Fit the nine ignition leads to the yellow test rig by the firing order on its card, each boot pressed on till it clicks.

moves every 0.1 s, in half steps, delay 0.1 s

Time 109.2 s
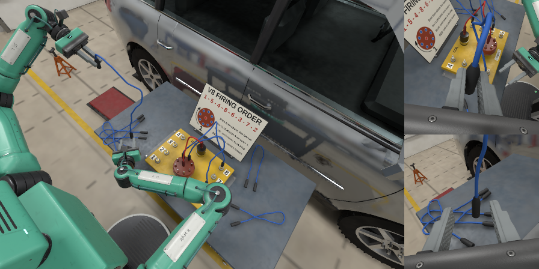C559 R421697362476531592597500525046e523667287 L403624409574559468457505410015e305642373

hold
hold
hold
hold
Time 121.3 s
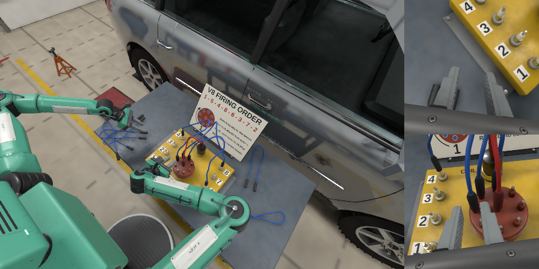C559 R474709343545558568584499445022e536661275 L426719396563577502511493401032e305653375

L441506476486448533500
L444508473484450531500
L447510471483450530500
L448512468480448529500
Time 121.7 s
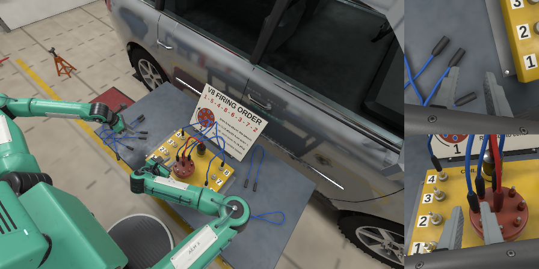C559 R474709343545558568584499445022e536661275 L415721392544589512544491411032e301654372

L449512467479448525500
L452514467478448523500
L456516466477448522500
L458516465478448521500
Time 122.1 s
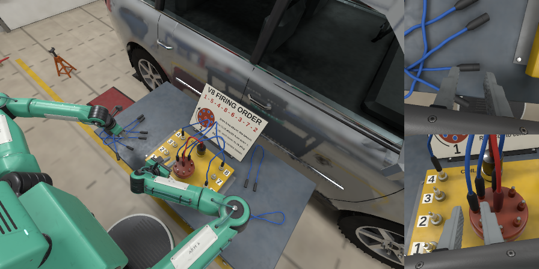C559 R474709343545558568584499445022e536661275 L404724386521597511576491436032e301654372

L461518465477446519500
L464520465476446518500
L468524464475448513500
L471526465472448510500
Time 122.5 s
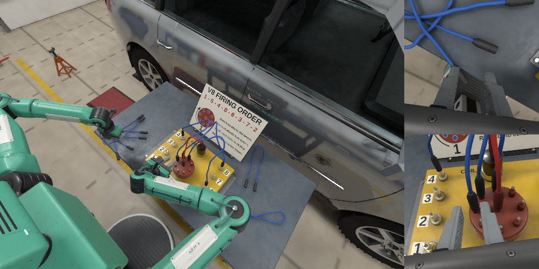C559 R474709343545558568584499445022e536661275 L395729378504600497597495476032e302655373

L475528466472446507500
L479530468471446506500
L486534470472448500500
L491536474473452496500
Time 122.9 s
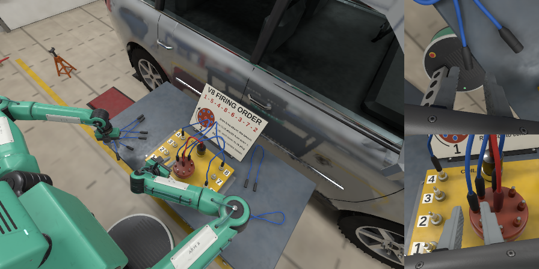C559 R474709343545558568584499445022e536661275 L390735372504597478599500516032e299657371

L495536478478460495500
L500534484485472494500
L502522490492486496500
hold
